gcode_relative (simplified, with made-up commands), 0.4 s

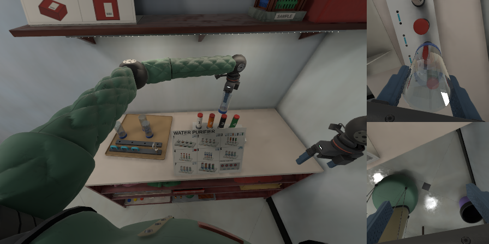R 438 -501 316, 0 0 -100, 0 -100 0, 110. L 826 -185 326, 0 0 -100, 93 -37 -1, 56. Base. Head 7 47. Camera 142 2 820, 67 8 -74, 12 -99 -1

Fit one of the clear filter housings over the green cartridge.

T1 G91 G1 X-0.3 Y-0.3 Z0.0
T2 G91 G1 X-1.2 Y-85.3 Z-8.7 A-0.2 B0.0 C5.4 S42.3
